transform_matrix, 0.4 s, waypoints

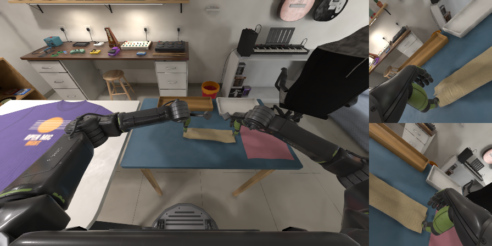R 488 -248 842, -1 0 -100, 99 -12 -1, 43, tips 15 18 124, 21 75 126, 4 75 125, -13 76 121, -27 78 109. L 512 -8 840, -1 0 -100, -99 10 1, 43, tips 15 -18 124, 21 -75 125, 4 -76 126, -12 -76 121, -28 -78 109. Base. Head 0 49. Camera 102 -1 1333, 66 0 -75, 0 -100 0
right matrix: 0.116 0.993 -0.012 0.488 0.993 -0.116 -0.002 -0.248 -0.003 -0.012 -1.000 0.842; gripper: 0.043; thumb: 0.015 0.018 0.124; index: 0.021 0.075 0.126; middle: 0.004 0.075 0.125; ring: -0.013 0.076 0.121; little: -0.027 0.078 0.109
left matrix: -0.104 -0.994 -0.014 0.512 -0.995 0.104 0.004 -0.008 -0.003 0.014 -1.000 0.840; gripper: 0.043; thumb: 0.015 -0.018 0.124; index: 0.021 -0.075 0.125; middle: 0.004 -0.076 0.126; ring: -0.012 -0.076 0.121; little: -0.028 -0.078 0.109
base: 0.000 0.000 0.000
head: 0.002 0.850

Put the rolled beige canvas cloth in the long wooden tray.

right matrix: 0.130 0.991 -0.013 0.477 0.992 -0.130 0.000 -0.251 -0.002 -0.013 -1.000 0.841; little: -0.027 0.078 0.110
left matrix: -0.122 -0.992 -0.014 0.505 -0.993 0.121 0.006 -0.011 -0.004 0.015 -1.000 0.841; thumb: 0.015 -0.017 0.123; little: -0.027 -0.078 0.109
